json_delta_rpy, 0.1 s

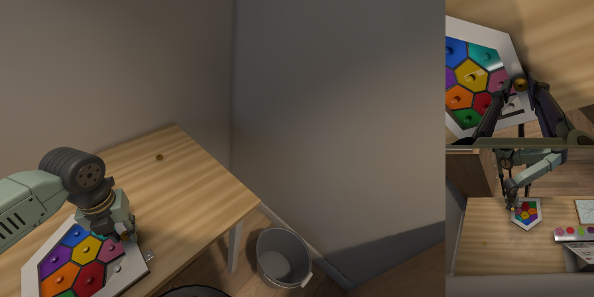R 527 128 47, 0 0 -100, -5 -100 0, 31. Base. Camera 234 -30 531, 70 -27 -66, -36 -93 0

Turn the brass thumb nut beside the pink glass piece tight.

{"arm": {"position": {"x": -0.4, "y": -0.2, "z": -0.1}, "rotation": {"roll": -0.1, "pitch": -0.2, "yaw": 12.8}}}
